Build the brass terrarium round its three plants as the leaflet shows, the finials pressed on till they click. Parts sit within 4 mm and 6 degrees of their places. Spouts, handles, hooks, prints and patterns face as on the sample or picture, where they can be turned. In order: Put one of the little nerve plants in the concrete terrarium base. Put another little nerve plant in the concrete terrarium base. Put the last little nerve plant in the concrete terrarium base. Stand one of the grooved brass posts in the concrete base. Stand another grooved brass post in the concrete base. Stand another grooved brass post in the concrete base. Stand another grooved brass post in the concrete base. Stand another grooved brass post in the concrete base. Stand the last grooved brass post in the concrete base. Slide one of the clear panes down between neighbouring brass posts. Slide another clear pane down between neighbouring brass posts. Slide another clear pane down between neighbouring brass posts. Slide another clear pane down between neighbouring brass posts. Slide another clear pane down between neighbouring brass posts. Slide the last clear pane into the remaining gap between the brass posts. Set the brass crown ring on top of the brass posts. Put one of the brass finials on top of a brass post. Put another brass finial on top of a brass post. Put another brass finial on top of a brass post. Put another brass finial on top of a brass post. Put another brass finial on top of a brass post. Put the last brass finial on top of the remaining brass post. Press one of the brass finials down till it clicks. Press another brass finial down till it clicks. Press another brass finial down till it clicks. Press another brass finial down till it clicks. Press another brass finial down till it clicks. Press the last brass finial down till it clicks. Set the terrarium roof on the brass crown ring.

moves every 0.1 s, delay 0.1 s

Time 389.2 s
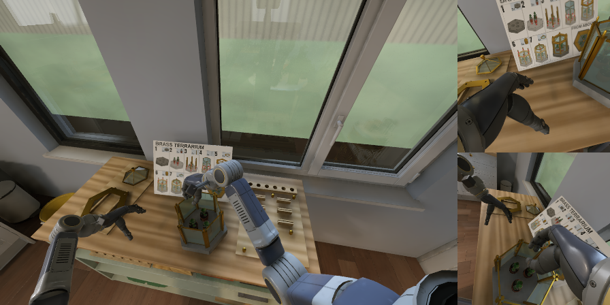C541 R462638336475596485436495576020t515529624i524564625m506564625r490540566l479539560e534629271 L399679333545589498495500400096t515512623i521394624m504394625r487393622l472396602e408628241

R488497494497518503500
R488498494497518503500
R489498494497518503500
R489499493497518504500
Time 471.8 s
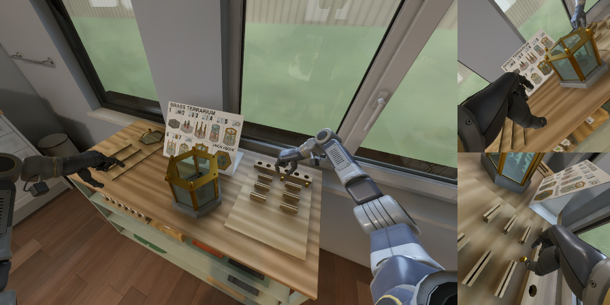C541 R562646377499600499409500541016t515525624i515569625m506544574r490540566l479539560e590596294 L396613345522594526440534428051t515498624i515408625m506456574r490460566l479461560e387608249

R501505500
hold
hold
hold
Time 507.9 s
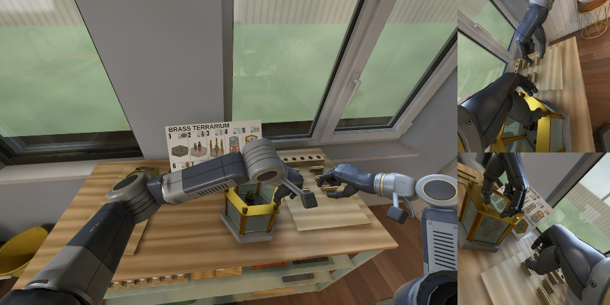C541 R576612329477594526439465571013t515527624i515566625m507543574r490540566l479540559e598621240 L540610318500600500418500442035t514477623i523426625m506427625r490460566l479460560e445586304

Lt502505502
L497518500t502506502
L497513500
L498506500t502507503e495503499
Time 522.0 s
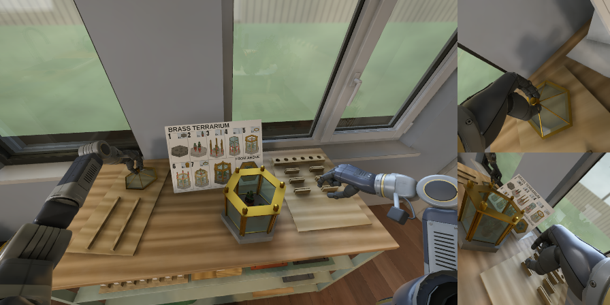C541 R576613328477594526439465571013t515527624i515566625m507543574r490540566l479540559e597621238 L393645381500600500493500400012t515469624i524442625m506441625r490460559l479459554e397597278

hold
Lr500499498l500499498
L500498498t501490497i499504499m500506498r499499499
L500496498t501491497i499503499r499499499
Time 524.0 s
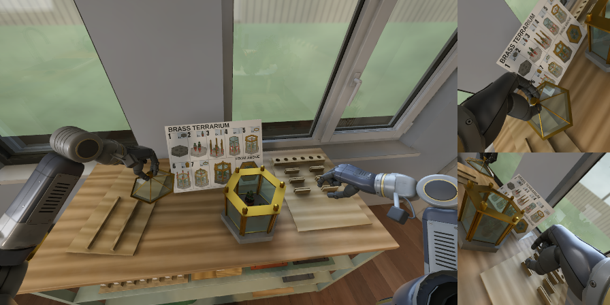C541 R576612328477594526439466571013t515527624i515566625m507543574r490540566l479540559e598621239 L437606339500600500458500409012t515469624i524442625m506441625r490457556l478458551e386597264

L549479478500510499500
L550479481500510499500e510485526
L551480484499510500500e513481531
L551480487500510500500e518480534
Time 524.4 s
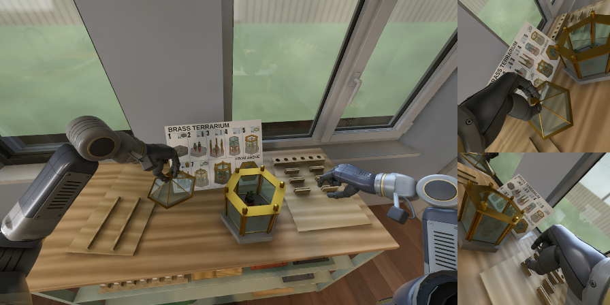C541 R576613328477594526439466571013t515527624i515566625m507543574r490540566l479540559e597621239 L459598330500600500445500417012t515469624i524442625m506441625r490457556l478458551e390591275

L552481490500509499500e523481535
L553482493500509499500e526480534
L554483496500510500500
L554485499500510500500
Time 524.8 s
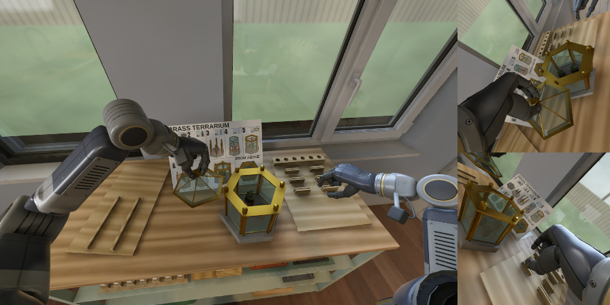C541 R576612328477594526439466571013t515527624i515566625m507543574r490540566l479540559e597621239 L482590327500600500433499425012t515469624i524442625m506441625r490457556l478458551e402582290

L554487502500509499500
L554490504500509499500
L552495506500509500500e538487519
L549500508501508500500e537488515
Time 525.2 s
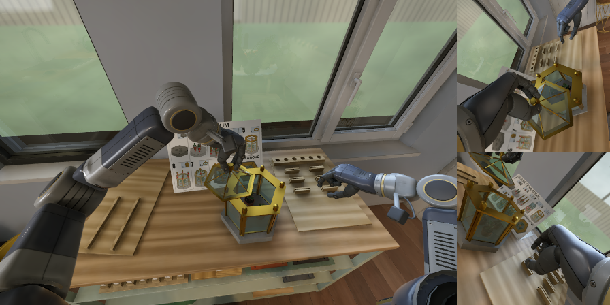C541 R576613328477594526439466571013t515527624i515566625m507543574r490540566l479540559e597621238 L503586329500600499425499434012t515469624i524442625m506441625r490457556l478458551e416577299

L540508508501506499500e530498509
L529516506501505499500e520506504
L516519504
L506518501
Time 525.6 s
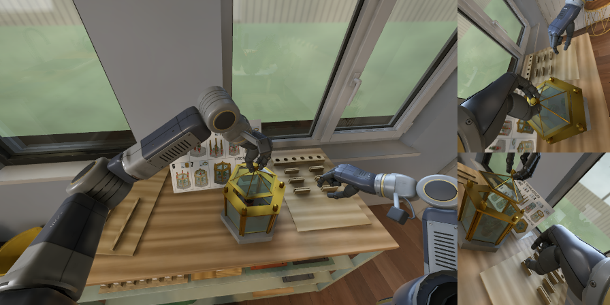C541 R576613328477594526439465571013t515527624i515566625m507543574r490540566l479540559e597621238 L520592332500600499419499441012t515469624i524442625m506441625r490457556l478458551e430576303

L500512500
L498505499
L499501499
hold
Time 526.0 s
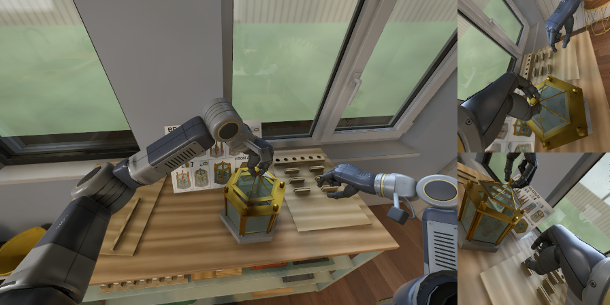C541 R576613328477594526439465571013t515527624i515566625m507543574r490540566l479540559e597621238 L520596333500600500419500441012t515469624i524442625m506441625r490457556l478458551e430578303

hold
hold
hold
hold
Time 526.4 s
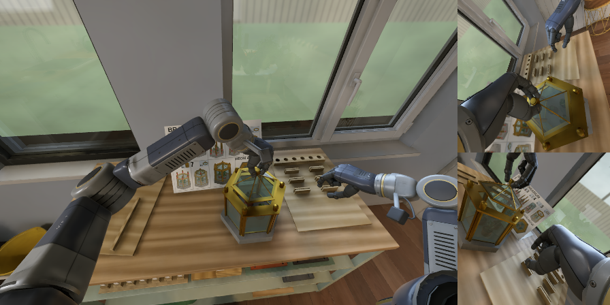C541 R576613328477594526439465571013t515527624i515566625m507543574r490540566l479540559e597621238 L520596333500600500419500441012t515469624i524442625m506441625r490457556l478458551e430578303

L497499498
hold
L498498499
hold
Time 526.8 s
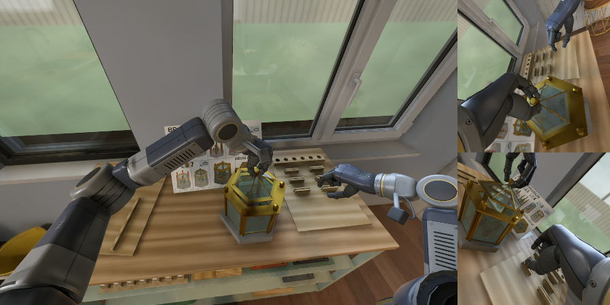C541 R576613328477594526439465571013t515527624i515566625m507543574r490540566l479540559e597621238 L520596333500600500419500441012t515469624i524442625m506441625r490457556l478458551e429578302

hold
hold
hold
hold
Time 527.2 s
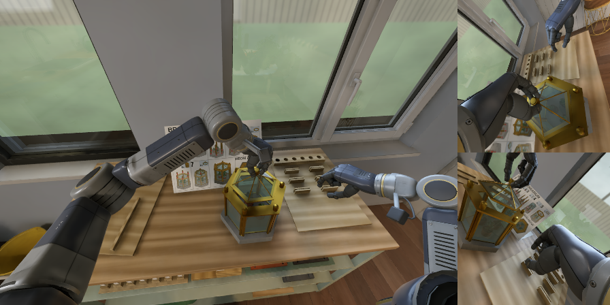C541 R576613328477594526439465571013t515527624i515566625m507543574r490540566l479540559e597621238 L520596333500600500419500441012t515469624i524442625m506441625r490457556l478458551e429578303

L499500499500501500500
L499502498500503499500
L500503498500504498500
L500503498501504498500
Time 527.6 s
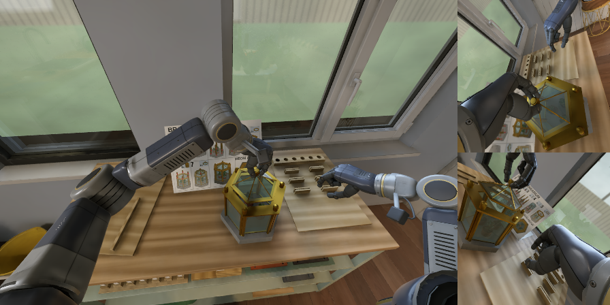C541 R576613328477594526439465571013t515527624i515566625m507543574r490540566l479540559e597621238 L520597333501600500417501444012t515469624i524442625m506441625r490457556l478458551e429580302

L500504498
L499504498500501499500
L499504499
L499504499
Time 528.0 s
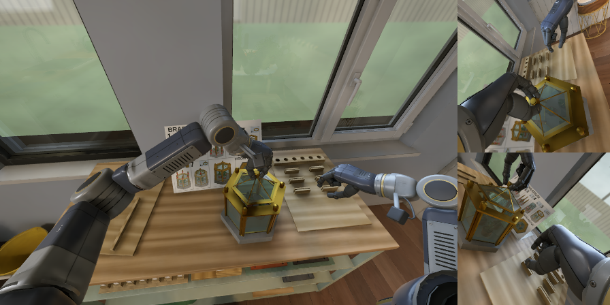C541 R576613328477594526439465571013t515527624i515566625m507543574r490540566l479540559e597621238 L520599333503600500416502446012t515469624i524442625m506441625r490457556l478458551e428582301

L499504499
L499504499
L499504499
L499504498
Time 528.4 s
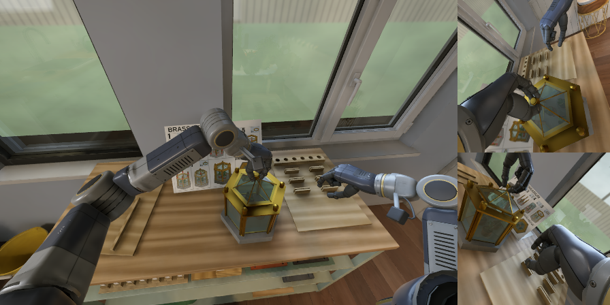C541 R576613328477594526439465571013t515527624i515566625m507543574r490540566l479540559e597621238 L520602333503600500416502446012t515469624i524442625m506441625r490457556l478458551e428583301

L499504498
L499504499
L499502499
hold
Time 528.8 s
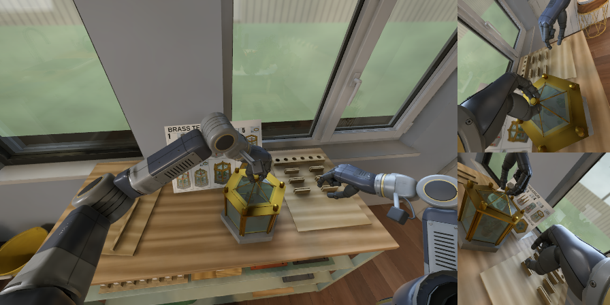C541 R576613328477594526439465571013t515527624i515566625m507543574r490540566l479540559e597621238 L520603333503600500416502446012t515469624i524442625m506441625r490457556l478458551e428585301

hold
Lt499491498m500507497
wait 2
Lt500495499i499502500m500503499
Lt501500500i500499500m499500500
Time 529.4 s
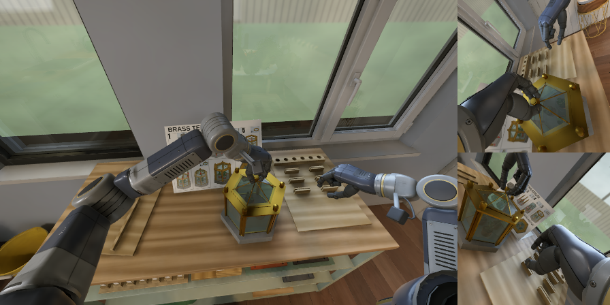C541 R576613328477594526439465571013t515527624i515566625m507543574r490540566l479540559e597621238 L520603333503600500416502446012t515469625i524443625m506441625r490457556l478458551e428585301

L499497499t500501500i500498500m500498500
L499495499t500502500i500497500m500497500
L499491498t500503500i500496500m500496500
L499486498t500507500i500490500m500492500r500501502l500501501
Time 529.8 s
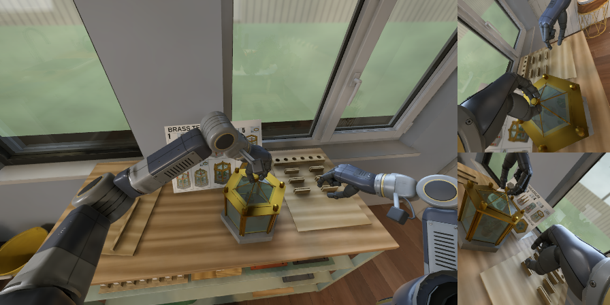C541 R576613328477594526439465571013t515527624i515566625m507543574r490540566l479540559e597621238 L520602333503600500416502446017t515471625i524440625m506438625r490457556l478458551e428584301

L496479496t500514500i500483500m500485500r500503503l501503503
L490474494i500484500m500486500r500502506l500502505e495484503
L479475486r500501504l500501503
L467479479m500496500l500500502
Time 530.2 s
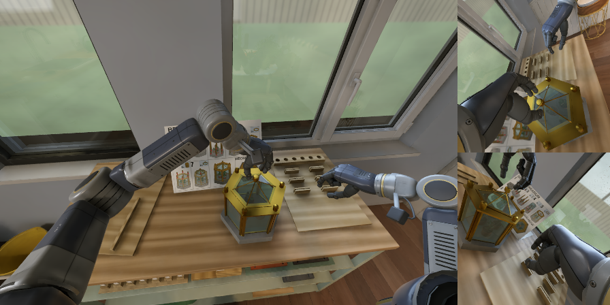C541 R576612328477594526439465571013t515527624i515566625m507543574r490540566l479540559e597621238 L517593331503600500416502446046t515484625i524422625m506423625r491460561l478461555e425578302

L459484474r500500502l501500502
L455488471
L453491470r500500502l500500502e464505482
L453494470r500500502l500500502e462506478
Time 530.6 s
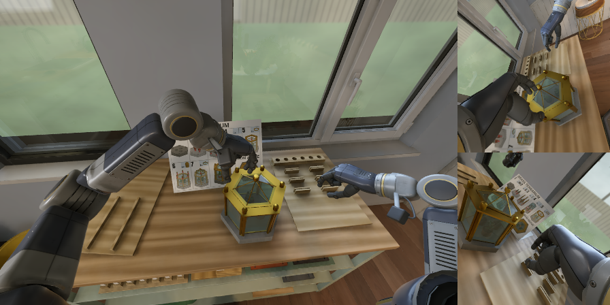C541 R576612328477594526439465571013t515527624i515566625m507543574r490540566l479540559e597621239 L500586320503600501416503446050t515486625i524421625m506421625r491460563l479461557e411580296

L454497470
L456500472r499500502l500500502
L462504476
L469507480r500500501
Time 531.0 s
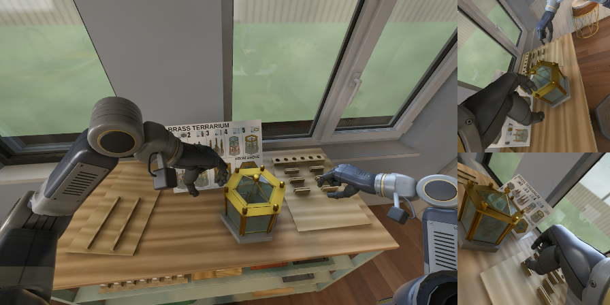C541 R576613328477594526439465571013t515527624i515566625m507543574r490540566l479540559e597621239 L481585308503600501416503446050t515486625i524421625m506421625r490460565l479461559e397586284

L480511486
L488512492
L495509496
L498505498
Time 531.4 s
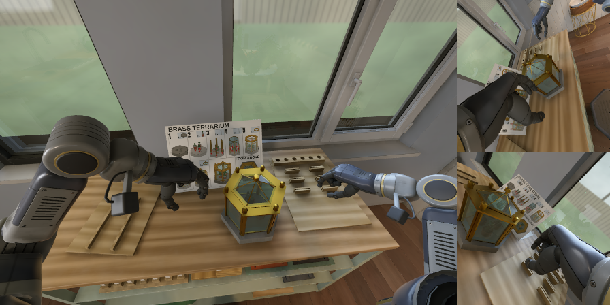C541 R576612328477594526439465571013t515527624i515566625m507543574r490540566l479540559e597621239 L473590304503600500416503446050t515486625i524421625m506421625r490460566l478461560e394591278

hold
hold
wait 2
L500500499
L501500499
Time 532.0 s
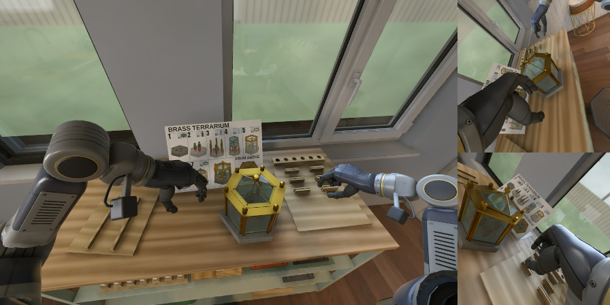C541 R576613328477594526439465571013t515527624i515566625m507543574r490540566l479540559e597621239 L473591303503600500416502446050t515486625i524421625m506421625r490460566l478461560e393593277

hold
hold
hold
hold
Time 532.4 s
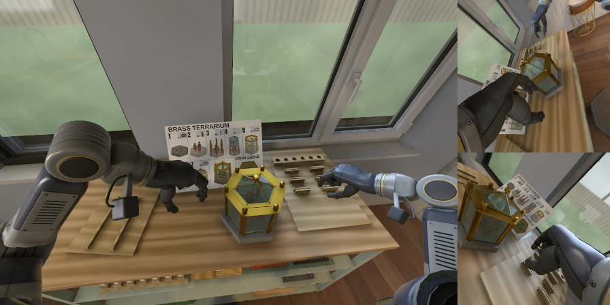C541 R576613328477594526439465571013t515527624i515566625m507543574r490540566l479540559e597621239 L473591303503600500416502446050t515486625i524421625m506421625r490460566l478461560e394593278

hold
hold
hold
hold
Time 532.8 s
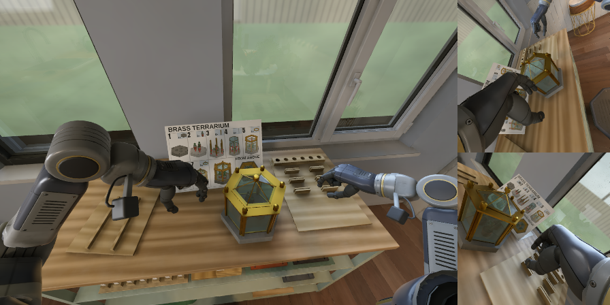C541 R576613328477594526439465571013t515527624i515566625m507543574r490540566l479540559e597621239 L473591303503600500416502446050t515486625i524421625m506421625r490460566l478461560e394593278

hold
hold
hold
hold
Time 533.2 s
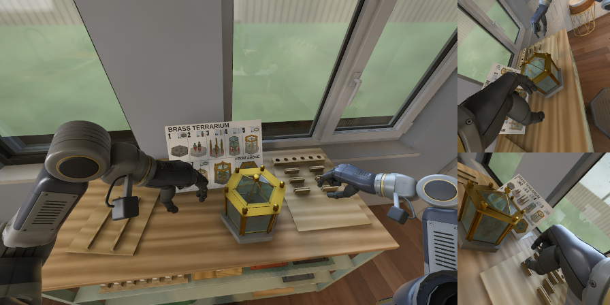C541 R576613328477594526439465571013t515527624i515566625m507543574r490540566l479540559e597621239 L473591303503600500416502446050t515486625i524421625m506421625r490460566l478461560e394593278

done
